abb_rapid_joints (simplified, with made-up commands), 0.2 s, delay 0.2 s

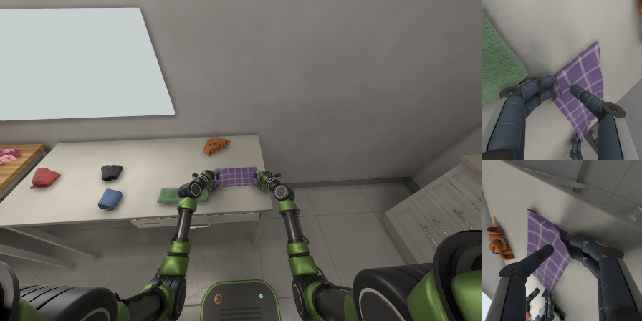R joints -2 0 96 54 -32 125, 635 -120 830, 54 28 -79, -70 -37 -61, 24, tips 0 -21 146, 12 20 147, -12 20 146. L joints -4 3 97 38 -39 140, 634 108 832, 43 -24 -87, 76 -42 49, 24, tips 0 22 145, 12 -20 147, -12 -20 146. Torso joints 597. Base. Head -3 49. Camera 111 -4 1600, 66 -3 -75, -5 -100 0
T_ROB_R: MoveAbsJ [-1.8,0.2,96.3,53.8,-31.9,124.5], v10, fine, tool0;
T_ROB_R: g_MoveTo 23.8;
T_ROB_R: Set_thumb [0.0,-21.0,145.5];
T_ROB_R: Set_index [11.5,19.9,146.8];
T_ROB_R: Set_middle [-11.5,19.9,146.4];
T_ROB_L: MoveAbsJ [-4.4,3.3,97.1,37.9,-38.9,139.7], v10, fine, tool0;
T_ROB_L: g_MoveTo 24.5;
T_ROB_L: Set_thumb [0.0,21.5,145.0];
T_ROB_L: Set_index [11.5,-19.9,146.8];
T_ROB_L: Set_middle [-11.5,-20.2,146.3];
Set_torso [596.9];
Set_base [0.0,0.0,0.0];
Set_head [-2.8,48.7];

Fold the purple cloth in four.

T_ROB_R: MoveAbsJ [-4.1,4.0,99.3,29.3,-46.6,147.3], v500, fine, tool0;
T_ROB_R: g_MoveTo 23.9;
T_ROB_R: Set_thumb [0.0,-21.2,145.4];
T_ROB_R: Set_index [11.5,19.8,146.9];
T_ROB_R: Set_middle [-11.5,20.6,146.2];
T_ROB_L: MoveAbsJ [-6.2,6.5,98.6,24.5,-51.8,151.8], v300, fine, tool0;
T_ROB_L: g_MoveTo 24.2;
T_ROB_L: Set_thumb [0.0,22.2,145.1];
T_ROB_L: Set_index [11.5,-19.9,146.6];
T_ROB_L: Set_middle [-11.5,-20.6,146.2];
Set_base [-0.1,0.1,0.0];
Set_head [-2.9,48.8];
